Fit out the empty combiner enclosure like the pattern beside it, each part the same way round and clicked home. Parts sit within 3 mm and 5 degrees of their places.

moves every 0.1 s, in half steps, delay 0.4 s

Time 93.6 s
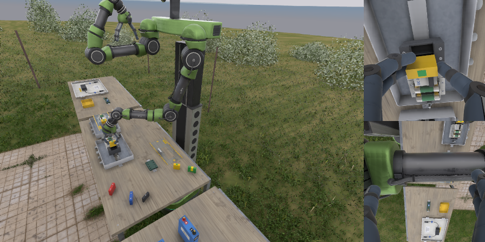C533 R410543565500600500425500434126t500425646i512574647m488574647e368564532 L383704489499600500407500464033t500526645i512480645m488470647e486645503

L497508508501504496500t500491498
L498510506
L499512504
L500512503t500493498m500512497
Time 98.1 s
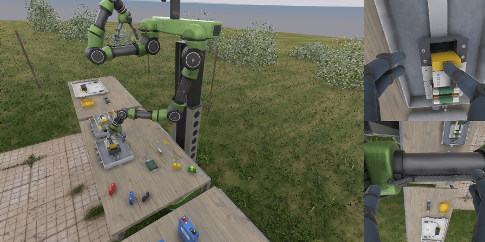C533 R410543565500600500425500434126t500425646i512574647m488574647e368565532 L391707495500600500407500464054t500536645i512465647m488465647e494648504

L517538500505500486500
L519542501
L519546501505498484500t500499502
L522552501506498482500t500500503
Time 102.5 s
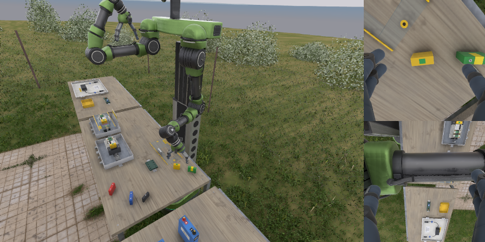C533 R410543565500600500425500434126t500425646i512574647m488574647e368565532 L501708458502599513594502466111t500565645i512436647m488437647e532646528

L502530501t500490500i500511500m500511500
L502516501t500489500i500511500m500511500
L502508501t500489500i500512500m500512500
Lt500488500i500512500m500512500
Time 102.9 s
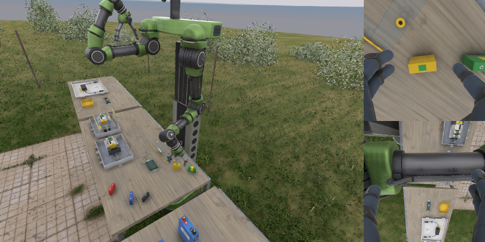C533 R410543565500600500425500434126t500425646i512574647m488574647e368565532 L501717458502599513594502465082t500549646i512450647m488450647e532647527

Lt500488500i500512500m500512500
Lt500498499i500502499m500502499
Lt500494498i500505499m500505499
Lt500490497i500508498m500508498
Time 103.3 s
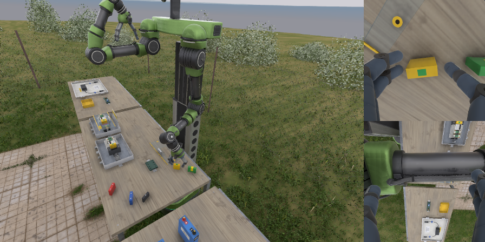C533 R410543565500600500425500434126t500425646i512574647m488574647e368565532 L501720458502599513594503465056t500536646i512463647m488464647e531647527

Lt500487497i500510498m500511498
hold
Lm500512498
Li500503500
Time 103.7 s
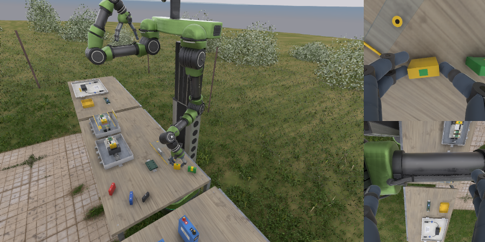C533 R410543565500600500425500434126t500425646i512574647m488574647e368565532 L501720458502599513594503465038t500527645i512473646m488471646e531647527

Lm500513497
L500500503m500514497
hold
hold
hold
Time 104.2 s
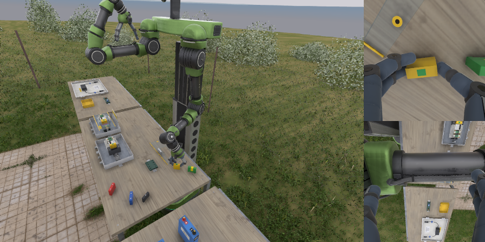C533 R410543565500600500425500434126t500425646i512574647m488574647e368565532 L501720458502599513594503465032t500525644i512481645m488470647e531647527

L482484507500516500500
L460468511500534500500
L433460518500560500500
L413462521500576500500
L400470526500586500500
L391474527500590500500
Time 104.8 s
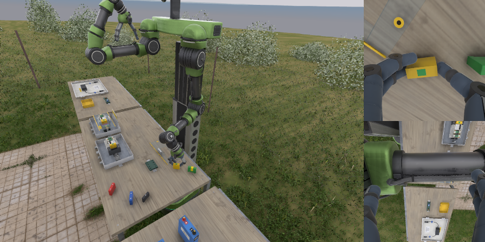C533 R410543565500600500425500434126t500425646i512574647m488574647e368565532 L500719459502599513592503461032t500525644i512481645m488470647e532647527

L386478528502592501500
L382480530502592501500
L373480531502592501500
L366480534502592501500
